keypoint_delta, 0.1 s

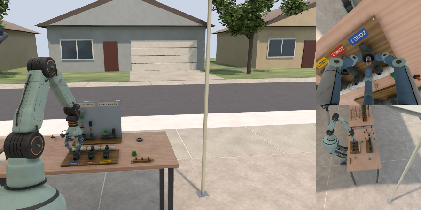R -515 606 1410, 0 100 0, -54 0 84, 39, tips 0 -27 147, 24 14 147, -24 14 147. Base. Camera 685, 0 23 97, 100 1 0

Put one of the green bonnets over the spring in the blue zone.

R489482507497500503502500496t500500500i500500500m499500500
